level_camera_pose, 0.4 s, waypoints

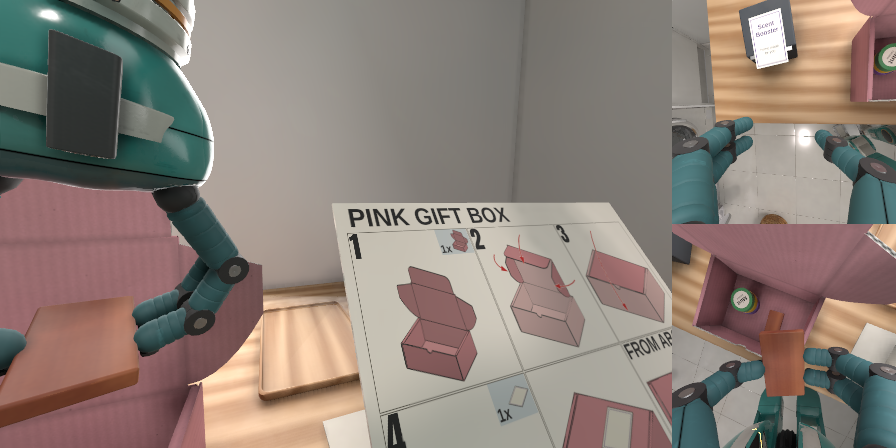R -128 76 112, -22 97 7, 73 12 67, 36, tips 0 -27 129, 12 26 130, -12 26 130. L -441 47 -74, -23 96 16, 96 19 22, 68, tips 0 43 145, 12 -42 147, -12 -43 147. Base. Head -43 5. Camera 267, 0 9 100, 100 0 0
R468519278478597507573512567036t500500500i500500500m500500500 L390512231477596516596519522068t500500500i500500500m500500500 B500500500 E500500

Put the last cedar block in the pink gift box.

R453532274481598506588514545021t500504498i500496499m500496499
